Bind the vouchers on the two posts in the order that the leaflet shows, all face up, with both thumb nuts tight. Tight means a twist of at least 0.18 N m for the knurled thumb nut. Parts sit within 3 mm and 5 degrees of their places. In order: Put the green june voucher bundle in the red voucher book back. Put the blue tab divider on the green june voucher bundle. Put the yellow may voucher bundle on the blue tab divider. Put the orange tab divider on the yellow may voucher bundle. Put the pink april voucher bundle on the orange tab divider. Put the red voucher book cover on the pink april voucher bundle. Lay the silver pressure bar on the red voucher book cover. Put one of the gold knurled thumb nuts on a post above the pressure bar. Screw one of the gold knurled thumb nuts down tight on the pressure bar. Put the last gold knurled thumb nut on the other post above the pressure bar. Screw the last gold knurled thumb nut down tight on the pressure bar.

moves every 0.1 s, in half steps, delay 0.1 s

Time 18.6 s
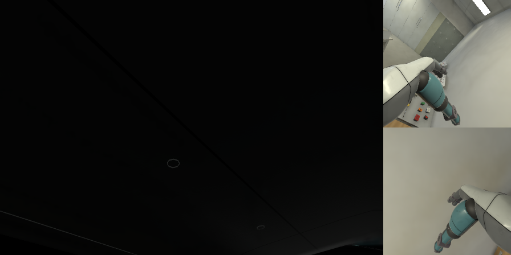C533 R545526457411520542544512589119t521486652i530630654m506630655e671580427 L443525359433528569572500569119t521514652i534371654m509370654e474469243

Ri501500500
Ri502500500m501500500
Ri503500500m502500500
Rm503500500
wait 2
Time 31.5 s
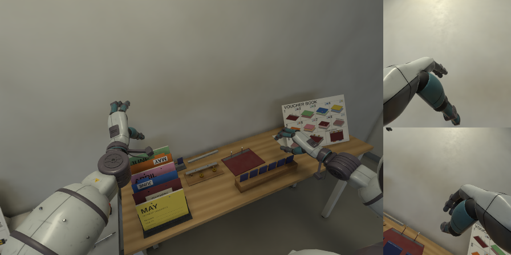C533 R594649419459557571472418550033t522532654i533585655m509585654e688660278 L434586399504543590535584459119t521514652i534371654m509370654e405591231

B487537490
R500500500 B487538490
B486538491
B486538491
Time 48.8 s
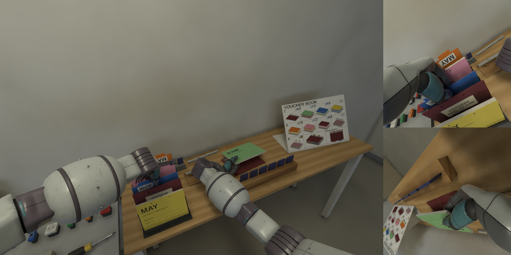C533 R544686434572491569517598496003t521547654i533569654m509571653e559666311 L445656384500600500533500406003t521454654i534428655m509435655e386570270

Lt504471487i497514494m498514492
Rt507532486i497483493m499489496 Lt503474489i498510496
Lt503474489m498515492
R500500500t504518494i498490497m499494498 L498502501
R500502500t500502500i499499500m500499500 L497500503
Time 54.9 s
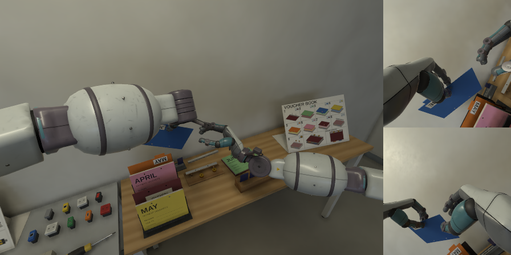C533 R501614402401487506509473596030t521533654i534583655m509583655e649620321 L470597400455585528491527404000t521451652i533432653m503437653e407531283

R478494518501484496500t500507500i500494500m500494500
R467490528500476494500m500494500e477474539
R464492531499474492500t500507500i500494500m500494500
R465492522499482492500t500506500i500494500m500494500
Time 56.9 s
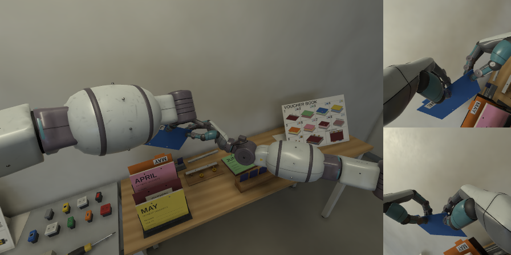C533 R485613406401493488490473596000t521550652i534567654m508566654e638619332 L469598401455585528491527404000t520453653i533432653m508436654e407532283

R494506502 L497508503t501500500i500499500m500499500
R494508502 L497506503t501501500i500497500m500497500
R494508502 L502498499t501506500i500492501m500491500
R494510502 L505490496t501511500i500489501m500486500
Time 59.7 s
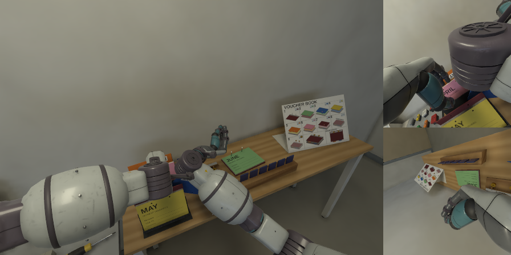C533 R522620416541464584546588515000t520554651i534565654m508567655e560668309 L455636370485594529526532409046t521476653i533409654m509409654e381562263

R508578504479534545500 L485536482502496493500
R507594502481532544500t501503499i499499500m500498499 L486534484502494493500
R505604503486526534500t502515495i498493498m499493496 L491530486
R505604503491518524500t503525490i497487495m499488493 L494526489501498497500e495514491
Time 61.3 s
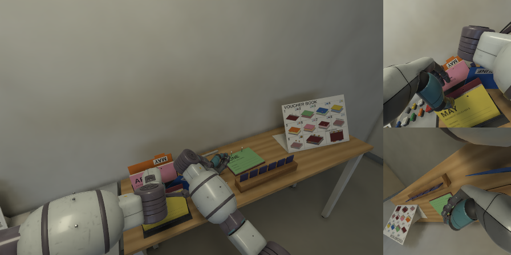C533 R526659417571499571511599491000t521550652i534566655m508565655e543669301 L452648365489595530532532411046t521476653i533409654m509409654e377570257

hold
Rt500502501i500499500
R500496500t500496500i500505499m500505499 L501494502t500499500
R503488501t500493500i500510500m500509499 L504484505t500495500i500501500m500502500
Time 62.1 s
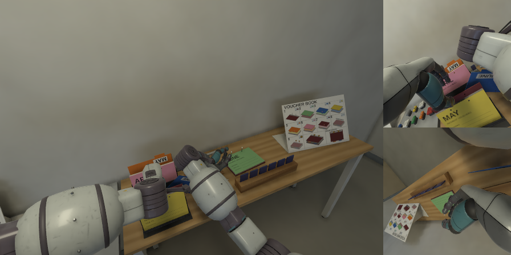C533 R528652417570498571511599492022t521537653i534579655m509580654e544668303 L454642366489595530530532410045t521474653i534409655m509409654e378567258

R558464496504484473500 L530474513497504505500e520472527
R559466495508476461500 L537474515497506505500e520476529
R554472491510474454500i500501500 L541478516497508503500e523480530
R545474489511472450500 L541478516497506505500
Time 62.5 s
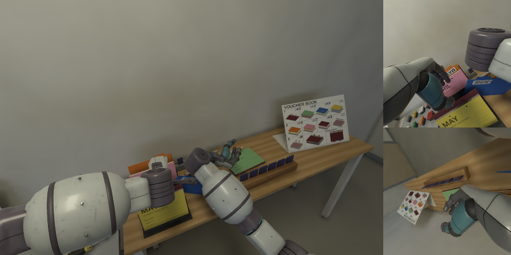C533 R540644417555478581537593500033t521532653i534584655m509585654e565673301 L461637369487595529525531408045t521475653i533410654m509409654e382562265

R537472492513470449500 L541478516497506505500
R535478492511470450500 L545490515496506506500
R535478492511470452500 L547492516496506508500e537484541
R534478493513470451500 L549490515496506508500e539480542
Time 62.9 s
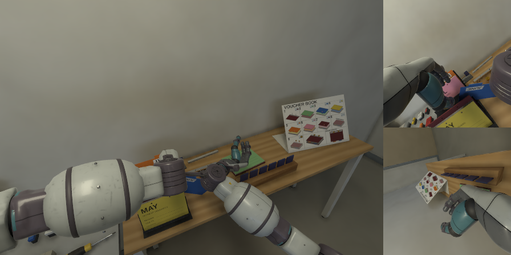C533 R546637415524456587565573519033t521531653i534585655m509585654e594674298 L470634373484595527519530406045t521475653i533410654m509409654e389559273

R532478494513470451500 L549494515496504508500e539486540
R531480492511470452500 L547504514496504506500e541494541
R530474494511470452500 L547502514496504508500
R527478493511468452500 L547506514496504508500
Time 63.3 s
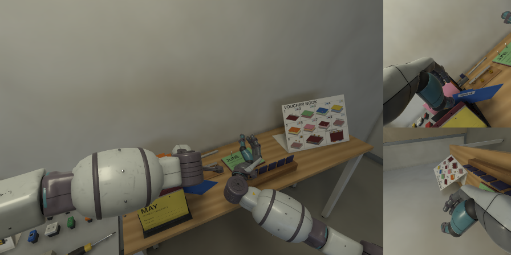C533 R551632414487447584580544541033t521531653i534585655m509585654e623664297 L481634376479595525514528405045t521475653i533410654m509409654e398557282

R526476496512468454500 L549506513496502508500
R526476496511468452500 L544512513498502507500e545498535
R524474496511468452500 L540516512498502507500
R524472496510466453500 L535518511498502507500
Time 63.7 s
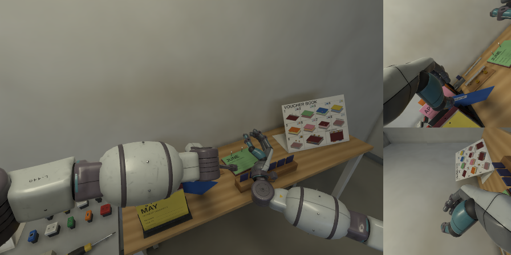C533 R554626412450451571578511562033t521531653i534585655m509585654e650644298 L490636379475594523511526404045t521475653i533410654m509409654e407557290

R520476498510466453500 L532522508497502505500
R518474498510468453500 L528520508499500504500
R516472499510468453500 L521520508499500504500
R514470497508468453500 L512522504e519506513
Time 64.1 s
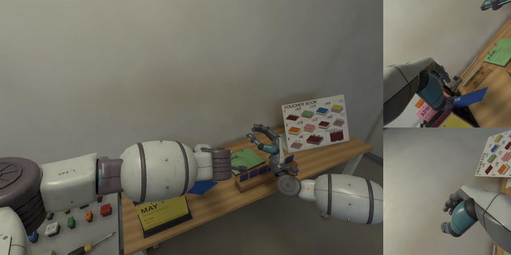C533 R557622410421470552559481579033t521531653i534585655m509585654e669615300 L496640381471593522510525404045t521475653i533410654m509409654e414560295

R507472496508468453500 L507522502
R498474494508468455500 L505520503500500500500
R495482497505476465500 L504518501
R498490501503488482500
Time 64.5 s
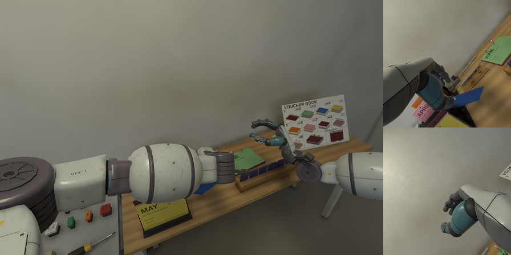C533 R556618408406495533532462587033t521531653i534585655m509585654e676591302 L498645381471593521510525404045t521475653i533410654m509409654e416562297

L500502500
hold
R500498500
hold
hold
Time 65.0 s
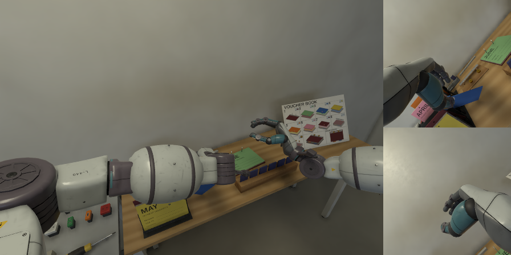C533 R556618408405496531530461587033t521531653i534585655m509585654e676589302 L498645381471593521509525404045t521475653i533410654m509409654e416562297

L499528509499500503500t500497500i500503500m500503500
L497552516t500496500i500504500m500505500e511528509
L492558515t500496500i500504500e508530506
L490546514t500496500i500504500m500505500e501524502
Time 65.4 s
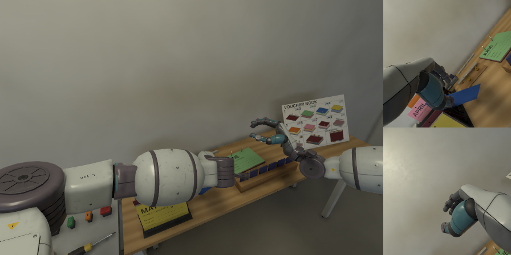C533 R556618408405496531530461587033t521531653i534585655m509585654e676589302 L497654383470593521509524403038t522471653i533413654m509413654e418567298

L486540509t500497500i500504500m500505500e497524499
L487538504500502500500t500497500i500504500m500505500e497524499
L490528508t500496500i500504500m500505500e497516499
L492526507i500504500m500505500e499516498
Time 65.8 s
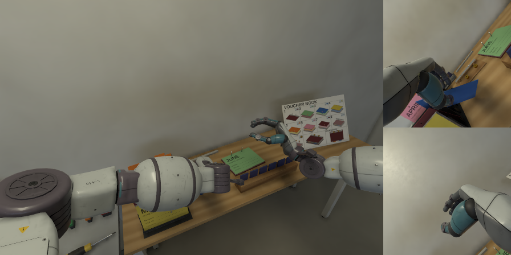C533 R556617408405496531530461587033t521531653i534585655m509585654e676589302 L494661385470593521509524403029t522468653i533418654m509419654e418571298

L495520504t500496500i500504500m500505500e499512498
L495512504t500496500i500505500m500505500
L498510501t500496500i500505500m500505500
L498504501t499496500i500505500m500505500
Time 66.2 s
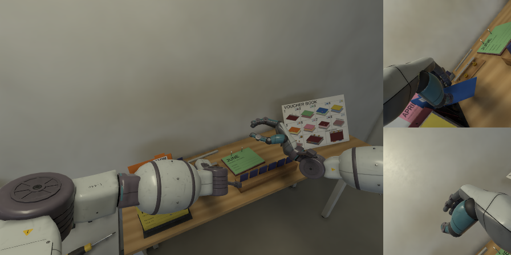C533 R556618408405496531530461587033t521531653i534585655m509585654e676589302 L493665386470593521509524403018t522463653i533423655m509425654e418574298

Lt499496500i500505500m500505500
L500500500t500496500i500505500m500505500
Lt500496500i500505500m500505500
Lt500495500i500505500m500505500
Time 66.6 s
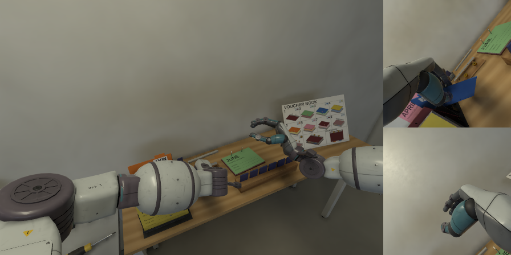C533 R556618408405496531530461587033t521531653i534585655m509585654e676589302 L493665386470593521509524403008t521459653i534429655m509431655e418574298

Lt500495500i500505500m500504500
Lt500495500i500505500
Lt500495500m500500499
Lt500494498i499503499m500504498
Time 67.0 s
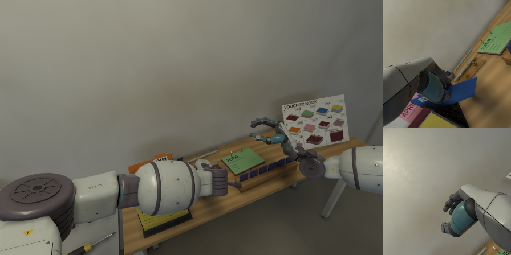C533 R556618408405496531530461587033t521531653i534585655m509585654e676589302 L493665386470593521509525403000t521454654i534434655m509434655e418574298

Lt502484493i498507496m499509495
R498500501 L502498499t503474489i497512494m499515493
R496500501 L504494499t504472488i497513494m498515492
R496500501499500498500 L508490497
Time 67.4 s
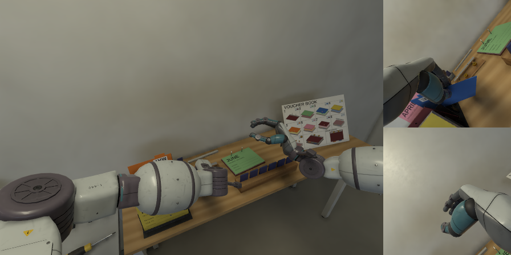C533 R556618408405496531530461587033t521531653i534585655m509585654e676589302 L493665386470593521508525403000t522452652i533436654m510435654e418574298

L512484498
R498498501 L520476496t504473489
L529464492e514478510
R498500501 L537454490e519472513
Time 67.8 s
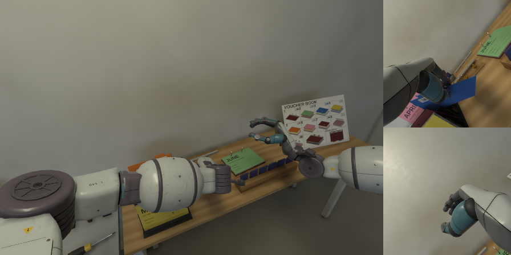C533 R555618409405497531530461587033t521531653i534585655m509585654e676590303 L498659385470593521508525403000t521452652i533436654m506435654e419571299

R498500501 L545444489e523468513
R498498501 L549434490e527464512
R498498501 L549420503501506497500e520458508
R498500501 L549406522502512493500e509452501
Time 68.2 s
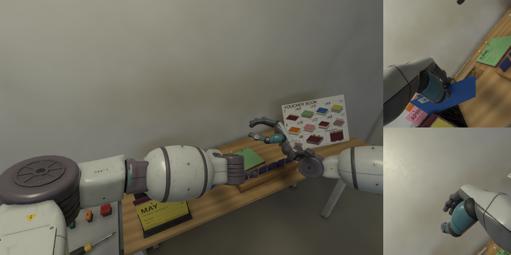C533 R555617409405497531530461587033t521531653i534585655m509585654e676590303 L508644384471593523507526404000t521452652i533435654m506436654e424563301

R496500499 L540402539503520489500e496454493
R496498501 L532396557506528485500e483458487
L525400568508532485500e475468483
R496500501 L520404573509532482500e476476485
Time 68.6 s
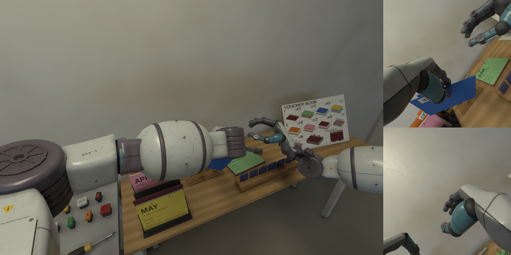C533 R554618409405497531530461587033t521531653i534585655m509585654e676591303 L517623395484594530491529405000t521452652i533435654m506436654e422554299

R496498501500502500500 L515408577509532482500e479482486
L513424571507532483500e484494489
R498498501 L508448563508528485500e489502493
R498498501 L504472551506522487500e493508498
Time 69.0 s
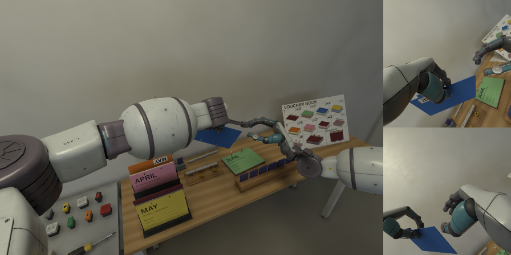C533 R554617409405497532531461587033t521531653i534585655m509585654e676592303 L520607409500593536475535410000t521452652i533435654m506436654e420551298

L501496529504514492500e494514500
Le495510497
hold
R499502498 L499502498501500497500
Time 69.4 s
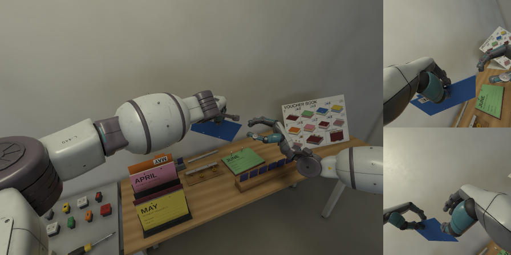C533 R553617409405497532530461587033t521531653i534585655m509585654e676592303 L521605415507592538469538413000t521452652i533435654m506436654e420551298

Lt503473489
hold
hold
hold
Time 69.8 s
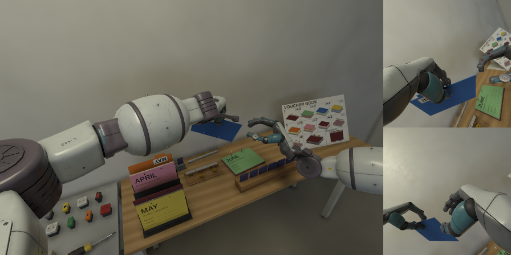C533 R553617409405497532530461587033t521531653i534585655m509585654e676592303 L521605415508592538470538413000t521452652i533435654m506436654e419552297

hold
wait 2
R497488491490500495500t501503500i500496500m500497500
R491480484484498489500t501504500i500494500m500496500
R478482490489498491500t501504500m500496500 L499498498
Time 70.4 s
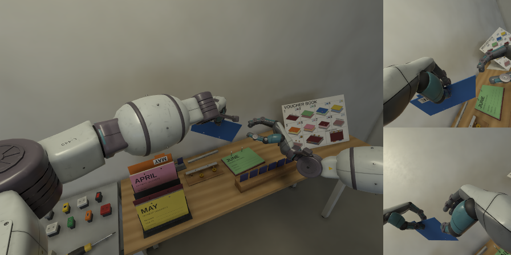C533 R553616408405501532529465589030t521533653i534583655m509584654e677585303 L521605415508592538470538413000t521452652i533435654m506436654e419552297

R467498502t500504500i500494499m500496500
R462504513i500494499m500496500
R463502516t500503500i500495500m500496500
R470502512t500503500i500496500m500496500
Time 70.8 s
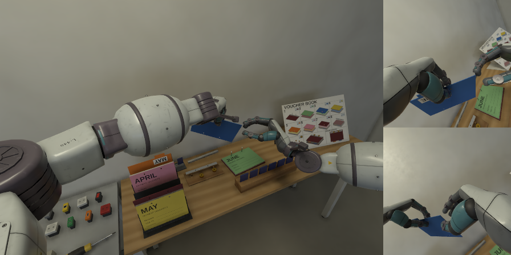C533 R546615409405505531528467590020t521537653i534575654m509579654e674594304 L521605415508592538470539413000t521452652i533435654m506436654e419552297

R477502508t500503500i500496500m500496500
R484500503t500504500i500495500m500496500
R488500502t500504500m500496500
R492500503t500504500i500496500m500496500
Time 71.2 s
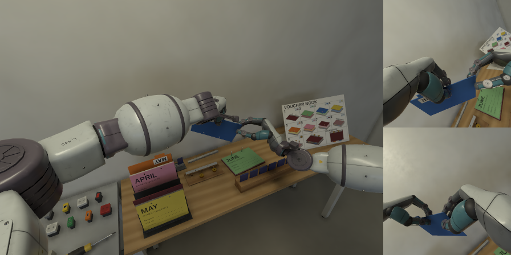C533 R541615410405505531528467590011t522541653i534571655m509574654e672600305 L521605415508592538470539413000t520452652i533436654m506436654e419552297

Rt500504500i500501500m500496500
Rt500504500m500496500
R500500500t499504500m500496500
Rt499504500m500496500
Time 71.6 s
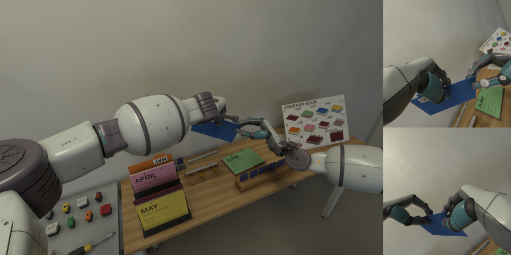C533 R540615411405505531528467590004t522546653i534571655m509569654e672601305 L521605415508592538470538413000t520452652i533436654m506436654e419552297

Rt500504500m500501500 Lt502474488i497513494
Rt500504500 Lt501480492i498510496m501511494
R501504502t501505498i499497499m500497498 L501504502t500493498i500503499m501504498
R501508504t502514494i498491497m499489495 L501508504t500501500i501500500m499500500
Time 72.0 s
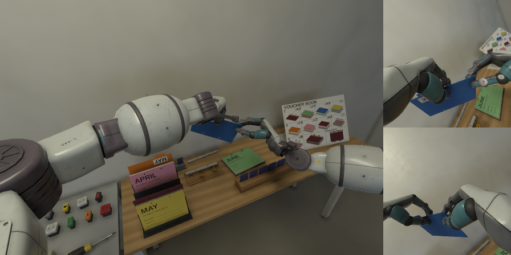C533 R540615411405505531528467590001t521549653i534571655m509570655e672601305 L521605415508592538470538413000t520452652i533435654m507436654e419553298

R501510504t503524490i497486495m499484493 L501510504i500499500m499499500
R501508504t503526489i497486495m499485493 L499508504m499499500
R501508502t503526489m499487494 L499508503t500500499i499499500m500499500
R501508502 L501506502t500502500i500497500m499497500
